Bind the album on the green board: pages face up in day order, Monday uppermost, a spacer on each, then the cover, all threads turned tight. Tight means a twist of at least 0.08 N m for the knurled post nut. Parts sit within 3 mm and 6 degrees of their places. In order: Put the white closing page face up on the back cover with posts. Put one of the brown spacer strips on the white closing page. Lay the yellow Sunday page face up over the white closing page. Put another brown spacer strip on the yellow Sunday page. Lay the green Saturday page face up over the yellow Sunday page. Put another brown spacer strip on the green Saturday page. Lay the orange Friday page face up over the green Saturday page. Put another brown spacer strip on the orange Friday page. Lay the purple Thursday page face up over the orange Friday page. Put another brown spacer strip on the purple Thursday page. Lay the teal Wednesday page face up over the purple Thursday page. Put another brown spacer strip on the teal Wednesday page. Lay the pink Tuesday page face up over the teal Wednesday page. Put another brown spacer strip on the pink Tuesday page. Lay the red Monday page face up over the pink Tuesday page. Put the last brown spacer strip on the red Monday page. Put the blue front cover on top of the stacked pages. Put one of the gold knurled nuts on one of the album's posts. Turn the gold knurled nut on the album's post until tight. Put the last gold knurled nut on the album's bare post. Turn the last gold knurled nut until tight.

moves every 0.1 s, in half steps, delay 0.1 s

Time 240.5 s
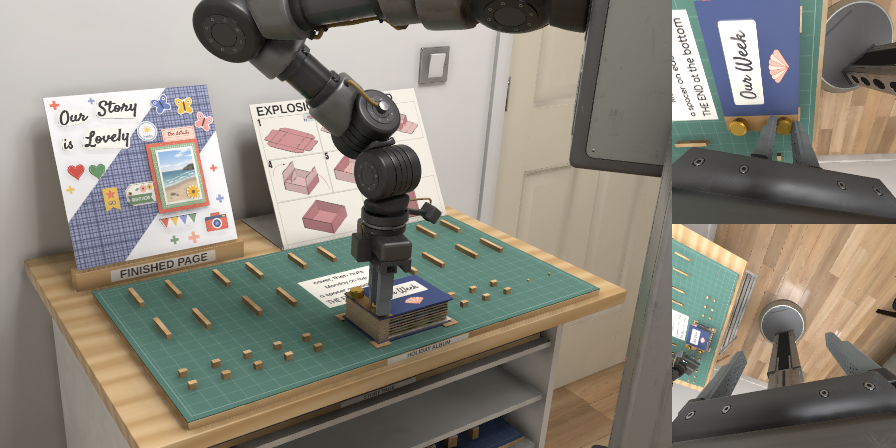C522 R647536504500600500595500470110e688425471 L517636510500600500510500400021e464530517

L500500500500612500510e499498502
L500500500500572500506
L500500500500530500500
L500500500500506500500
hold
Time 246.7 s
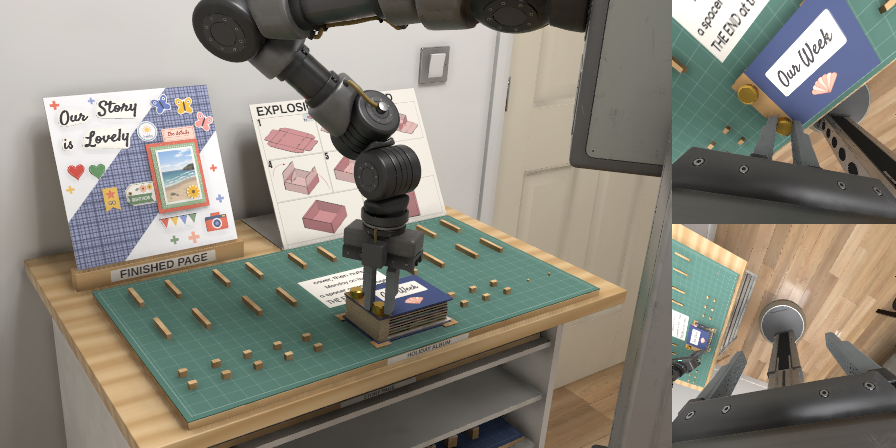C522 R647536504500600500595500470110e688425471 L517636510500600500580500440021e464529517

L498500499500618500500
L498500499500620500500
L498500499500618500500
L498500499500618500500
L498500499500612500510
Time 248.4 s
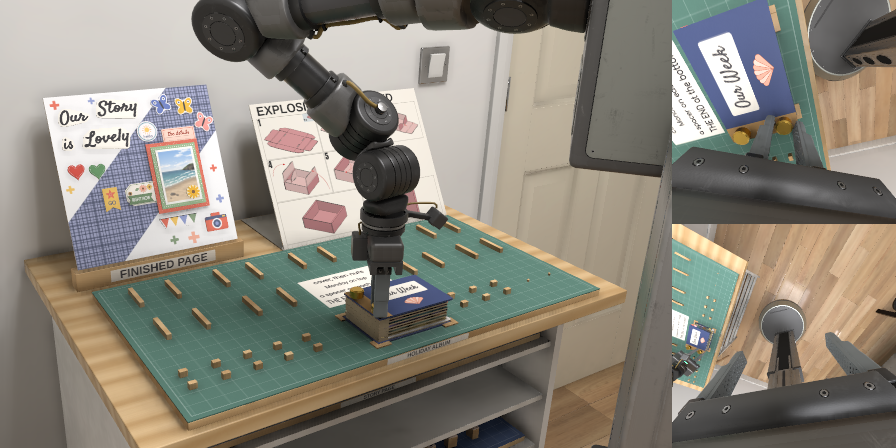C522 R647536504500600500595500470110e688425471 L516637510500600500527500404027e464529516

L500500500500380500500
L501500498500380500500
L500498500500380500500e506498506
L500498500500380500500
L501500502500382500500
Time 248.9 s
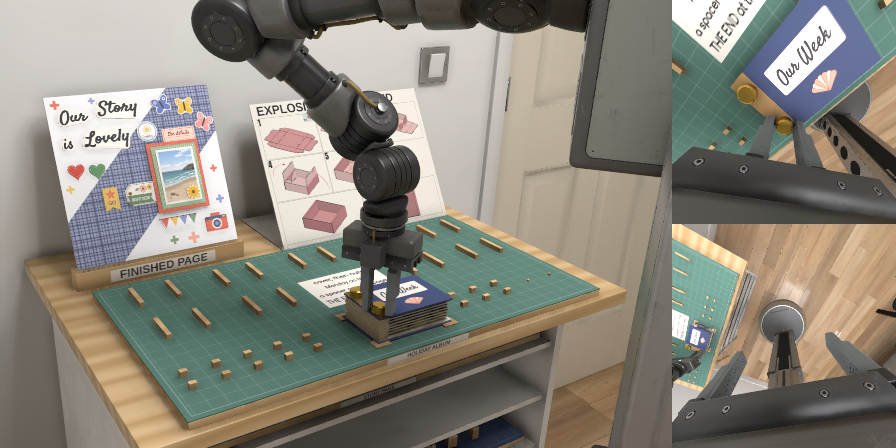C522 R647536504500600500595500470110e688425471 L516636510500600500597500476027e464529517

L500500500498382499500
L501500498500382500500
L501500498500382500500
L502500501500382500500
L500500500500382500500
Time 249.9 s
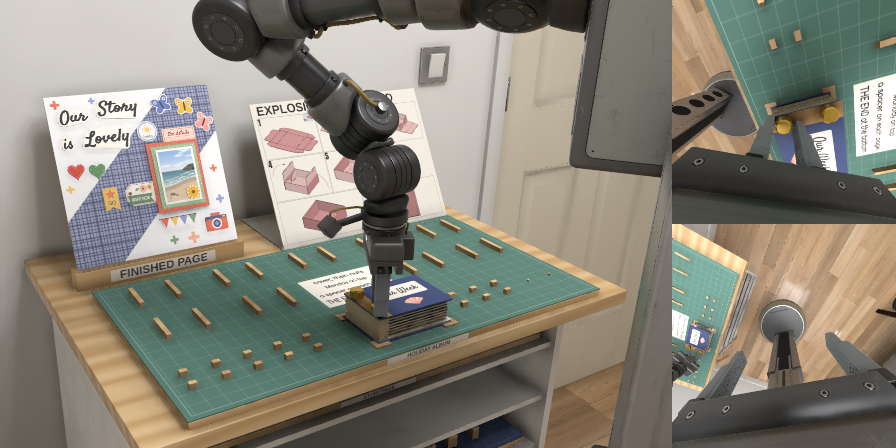C522 R647536504500600500595500470110e688425471 L516636510500600500473500596027e464529517

L500500500500382500500
L500500500500382500500
L500500500500382500500
L501500498500382500500e502496507
L502500501500382500500
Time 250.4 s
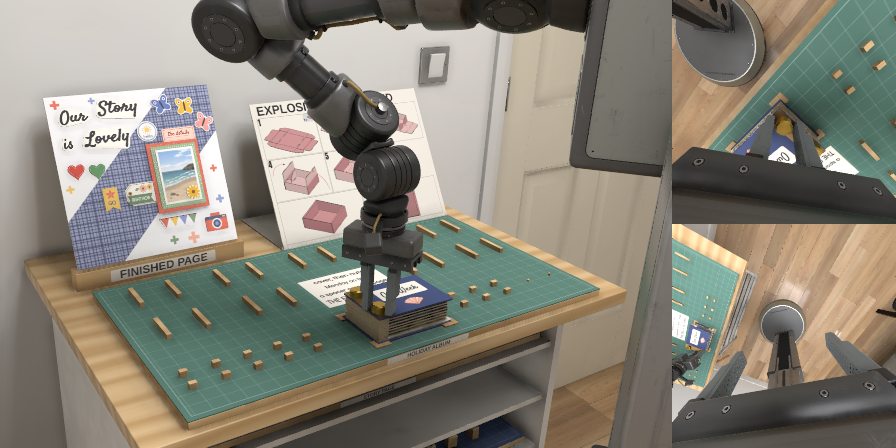C522 R647536504500600500595500470110e688425471 L516637510500600500403500525027e464529517

L499500502500388500500
L500500500500426500500
L500498500500470500500
hold
L500500500500500500485
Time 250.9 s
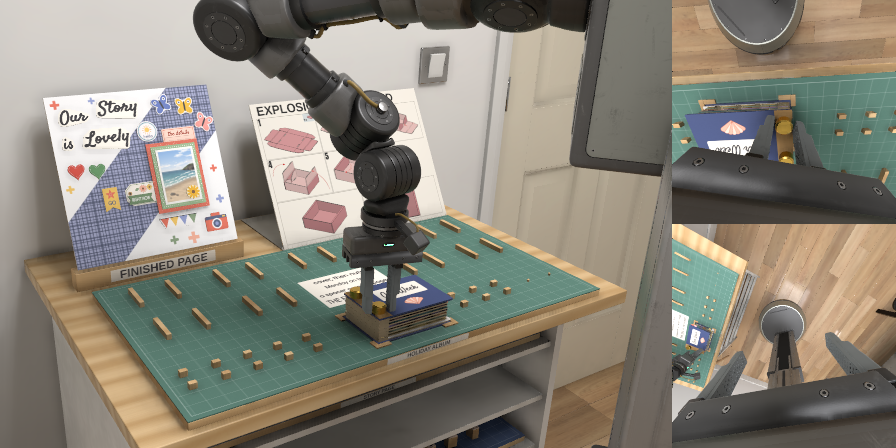C522 R647536504500600500595500470110e688425472 L516636510500600500404500472027e464529517

hold
hold
hold
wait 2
L501500498500546500500
L501500498500594500500
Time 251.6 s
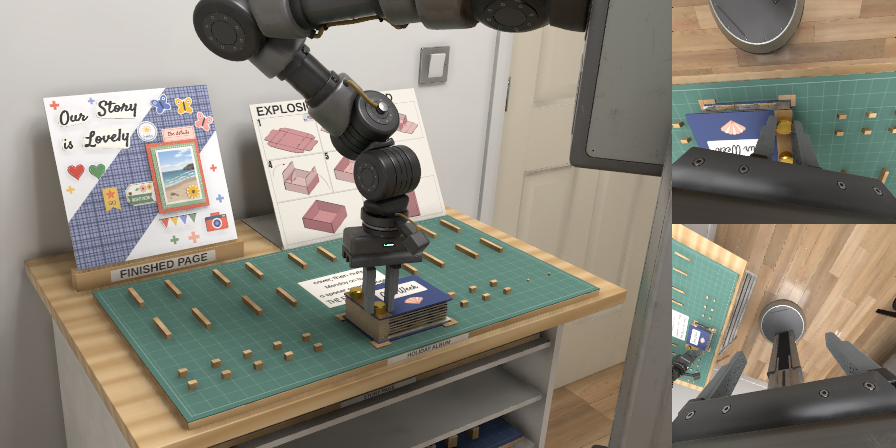C522 R647536504500600500595500470110e688425472 L516636510500600500403500474021e464529517

L501500498500616500500
L501500498498620499500
L500500500500618500500
L500500500500618500500
L500500500500620500500
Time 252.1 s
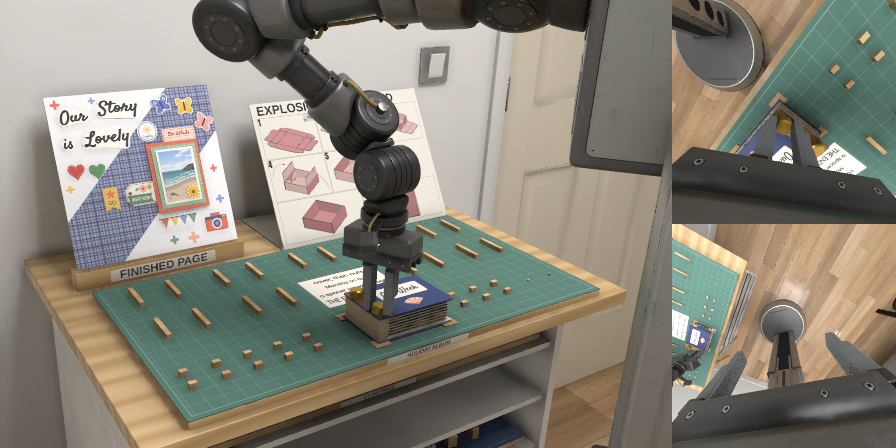C522 R647536504500600500595500470110e688425472 L516637510500600500427500568021e464529516

L500500500500620500500e502496507
L500500500500620500500
L500500500500618500500
L500500500500620500500
L500500500500620500500
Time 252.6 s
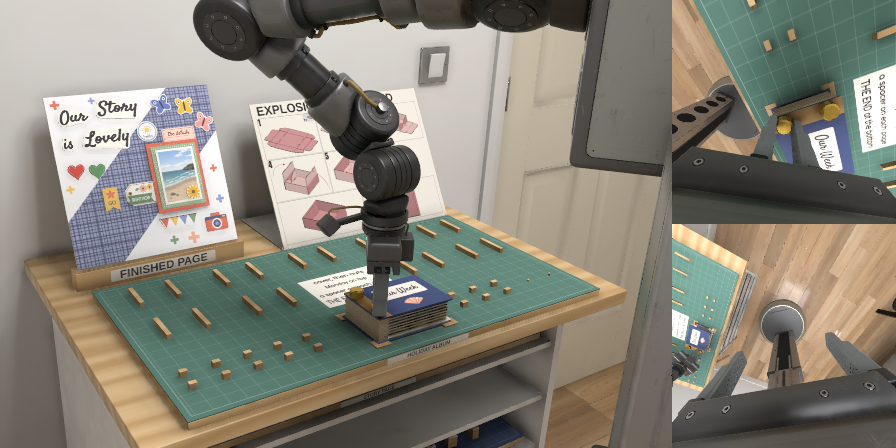C522 R647536504500600500595500470110e688425472 L516637510500600500522500598021e464529517

L500500500500620500500
L500500500500618500500
L500500500500618500500
L500500500500618500500
L500500500500620500500
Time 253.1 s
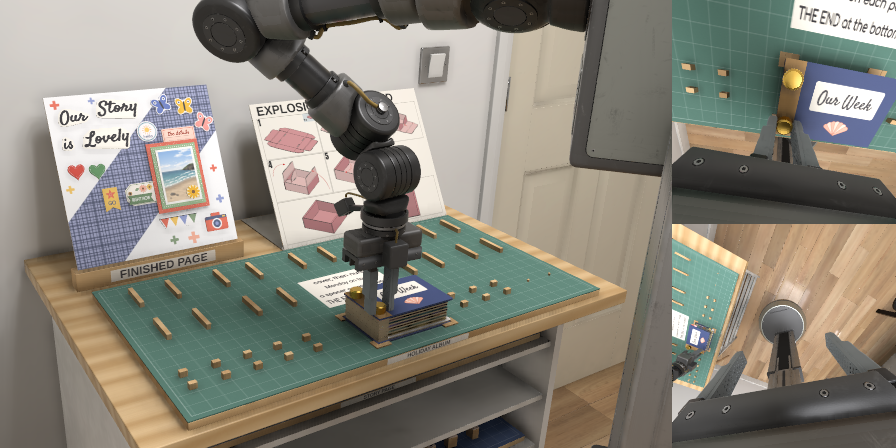C522 R647536504500600500595500470110e688425471 L516637510500600500596500530021e464530517

L500500500500618500500e501498504
L502500501500620500500
L502500501500620500500
L502500501501618498500
L500500500501620498500
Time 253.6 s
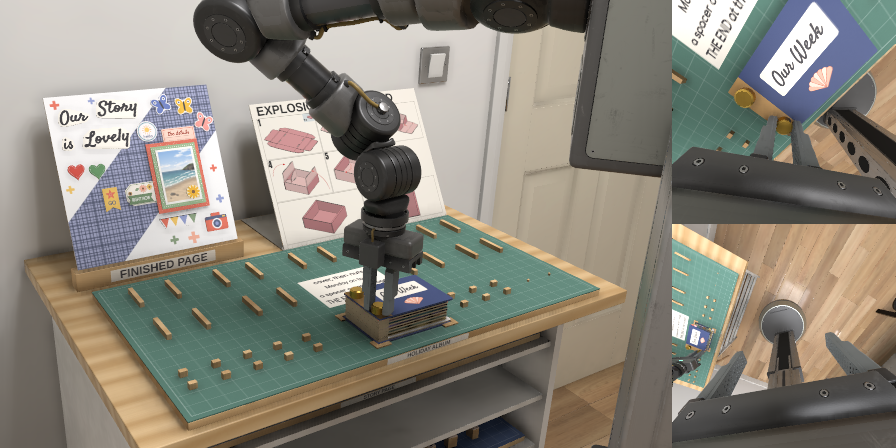C522 R647536504500600500595500470110e688425471 L516637510499600500574500432021e464529517

L501500498500620500500
L500500500500618500500e503498505
L500500500500604500500
L500500500500586500500
L501500498500568500500
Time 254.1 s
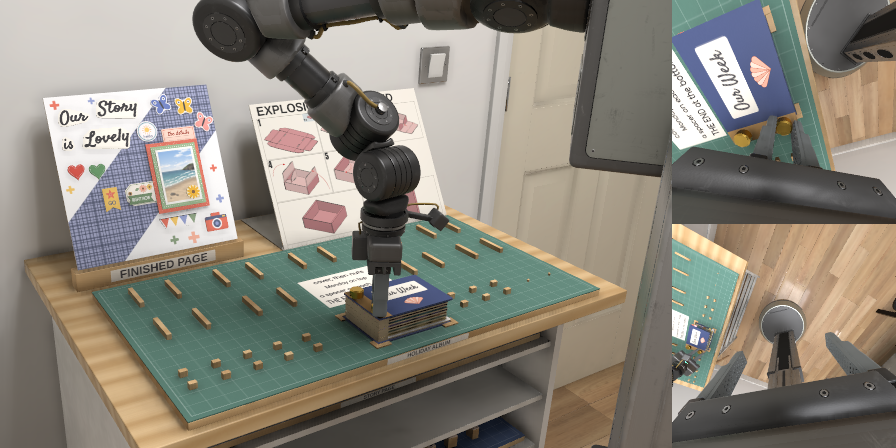C522 R647536504500600500595500470110e688425471 L516637510500600500486500401021e464529517

L501500498500550500510
L501500498500528500505
hold
hold
hold
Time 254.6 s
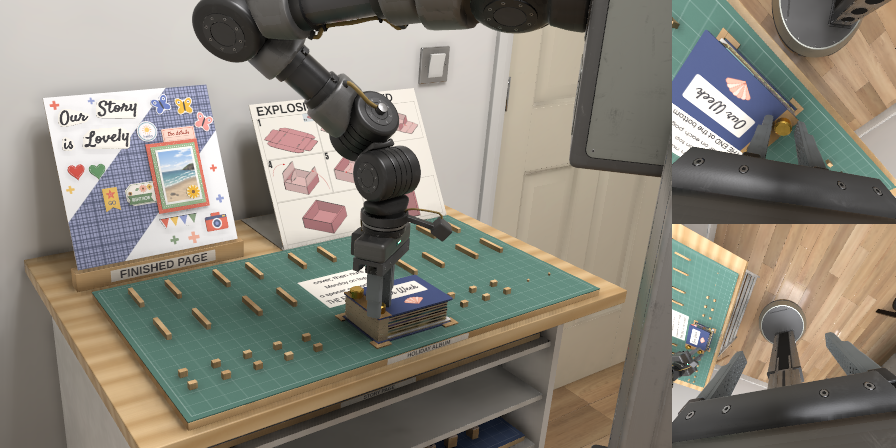C522 R647536504500600500595500470110e688425471 L516637510500600500457500409026e464529517

hold
hold
hold
L500486500
L499470502
L493448508
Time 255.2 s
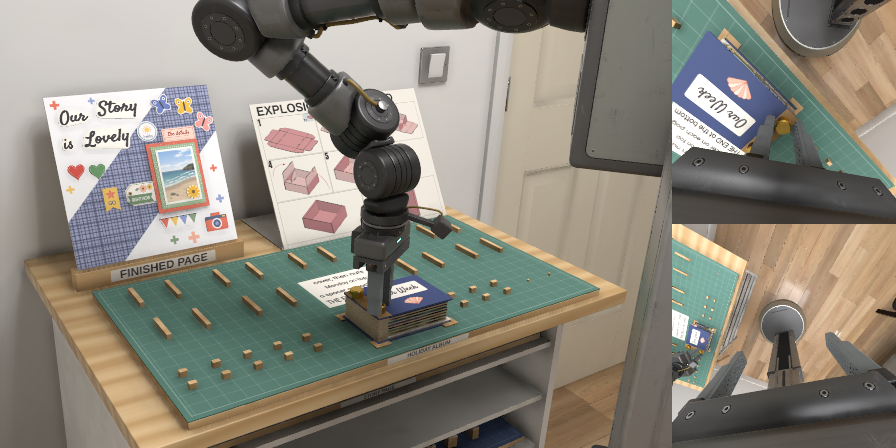C522 R647536504500600500595500470110e688425471 L516634510500600500458500409026e463528516

L485432521
L471428546
L457438566
L453450571
L458462562
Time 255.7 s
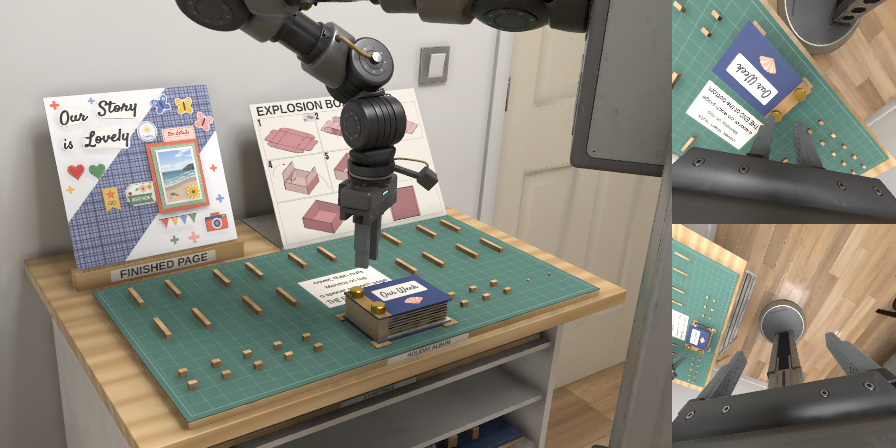C522 R647536504500600500595500470110e688425471 L509618522500600500458500409026e458516508

L476478537
hold
L499500502
hold
hold
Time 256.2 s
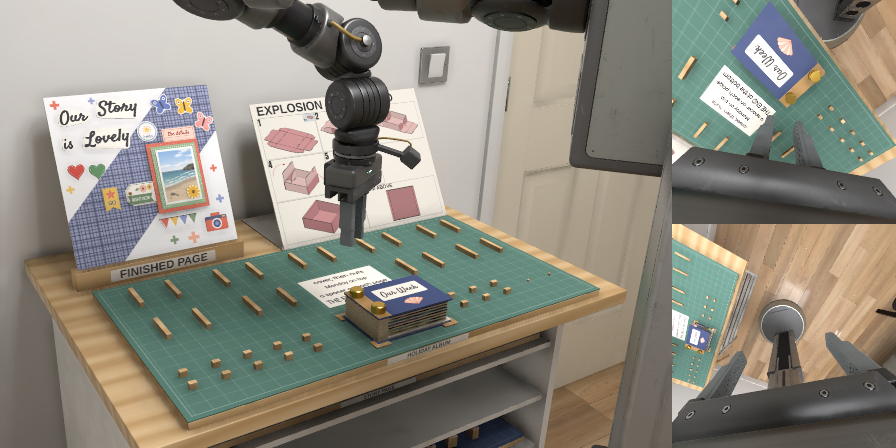C522 R647536504500600500595500470110e688425471 L506615527500600500458500409026e457515506

hold
hold
hold
hold
hold
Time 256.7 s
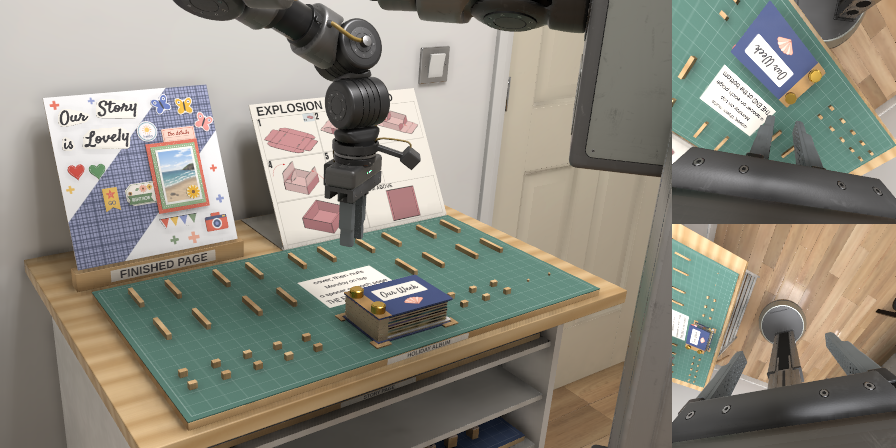C522 R647536504500600500595500470110e688425471 L506616527500600500458500409026e457515506

hold
hold
hold
hold
hold
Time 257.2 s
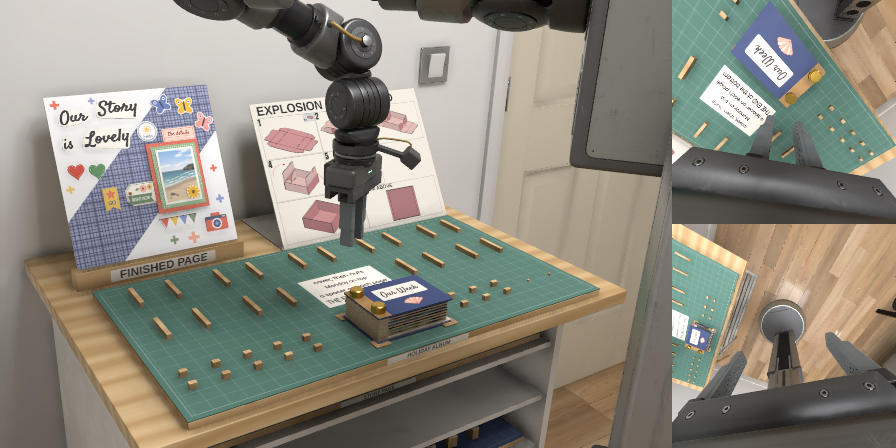C522 R647536504500600500595500470110e688425471 L506615527500600500458500409026e457515506

done
